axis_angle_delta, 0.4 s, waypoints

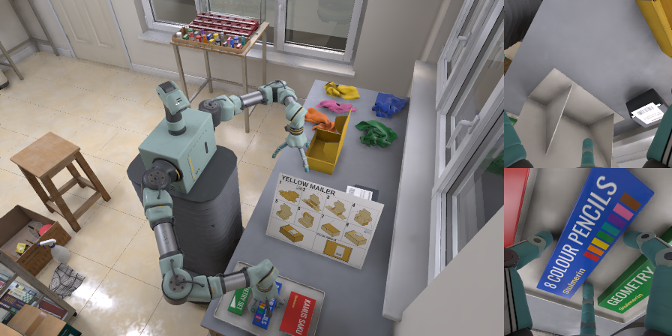R 504 -333 768, 0 0 -100, -100 0 0, 97, tips 0 -57 147, 49 28 147, -49 28 147. L 439 263 940, 10 -11 -99, 29 95 -8, 142, tips 0 102 133, 88 -51 134, -88 -51 134. Base. Camera 660 -761 2036, -27 61 -75, 93 37 -3

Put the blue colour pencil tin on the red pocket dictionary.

right position: 0.0 0.0 0.0; rotation: -0.37 -0.91 -0.21 0.1; gripper: 7.1; thumb: 0.0 1.2 0.0; index: -1.1 -0.7 0.0; middle: 1.0 -0.6 0.0
left position: 0.0 0.0 0.0; rotation: -0.55 0.83 -0.07 0.1; thumb: 0.0 0.0 0.0; index: 0.0 0.0 0.0; middle: 0.0 0.0 0.0
base: 0.0 0.0 0.0
